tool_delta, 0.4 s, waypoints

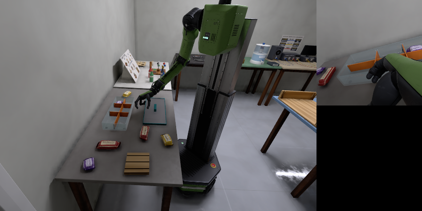R -86 594 934, -7 58 -81, -99 5 12, 62, tips 15 8 124, 23 86 126, 6 85 126, -10 41 66. Base. Camera 1433, 2 53 85, 100 -5 0

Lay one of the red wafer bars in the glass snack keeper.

R559453630502489491499t500500500i500500500m500500500r500500500 B500500500
